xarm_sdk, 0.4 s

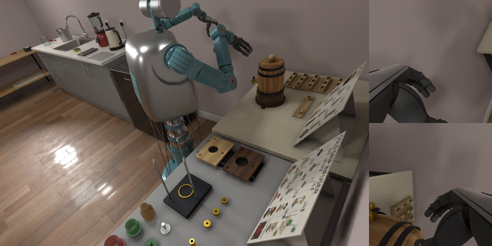R 517 -81 1068, 41 -57 -71, 78 62 -4, 44, tips 15 17 124, 24 76 126, 6 76 126. L 559 403 1080, 0 1 -100, -100 -3 0, 56, tips 15 -11 125, 24 -82 126, 6 -82 126. Base. Camera -216 -1110 1575, 20 78 -60, 90 -39 -21
right.set_servo_cartesian([516.9, -81.1, 1068.4, -176.5, 45.0, 130.8])
right.set_gripper_position(389)
right.move_thumb(14.9, 17.4, 124.2)
right.move_index(23.7, 76.2, 125.6)
right.move_middle(6.4, 76.5, 125.7)
left.set_servo_cartesian([559.3, 402.9, 1080.5, -179.9, 0.4, -88.0])
left.set_gripper_position(498)
left.move_thumb(14.6, -10.9, 124.7)
left.move_index(24.0, -82.2, 125.7)
left.move_middle(5.9, -82.2, 125.9)
base.move(0.0, 0.0, 0.0)

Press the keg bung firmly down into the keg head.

right.set_servo_cartesian([552.9, -131.0, 1085.1, -182.7, 23.6, 128.0])
right.set_gripper_position(392)
right.move_thumb(14.8, 17.2, 124.2)
right.move_index(23.7, 76.3, 125.6)
left.set_servo_cartesian([559.3, 402.8, 1080.2, -179.9, 0.4, -88.0])
left.set_gripper_position(502)
left.move_thumb(14.7, -11.0, 124.7)
left.move_index(23.9, -82.4, 125.7)
left.move_middle(5.8, -82.3, 125.9)
base.move(0.0, -0.1, 0.0)
